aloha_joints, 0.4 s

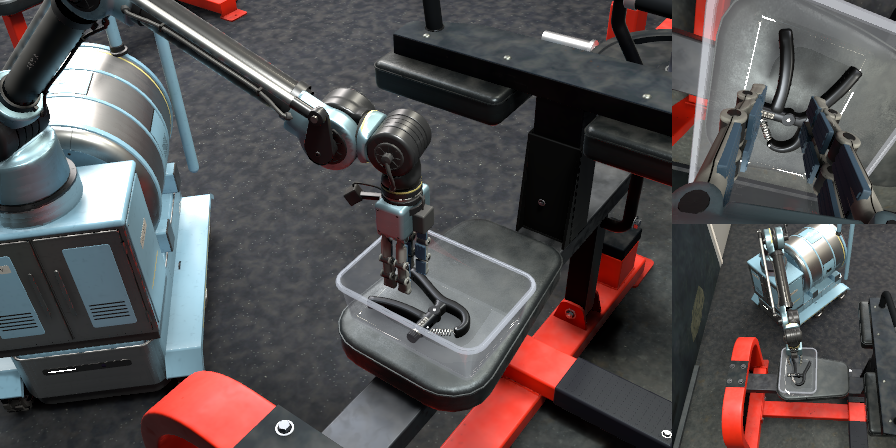R joints -59 47 118 -1 89 9, 704 736 112, 1 1 -100, -76 65 0, 42. Camera 1669 618 1016, -77 1 -63, 8 99 -9
[-1.027, 0.827, 2.051, -0.015, 1.555, 0.161, 0.35]

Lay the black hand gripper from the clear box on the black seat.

[-1.024, 0.908, 2.163, -0.015, 1.556, 0.163, 0.35]
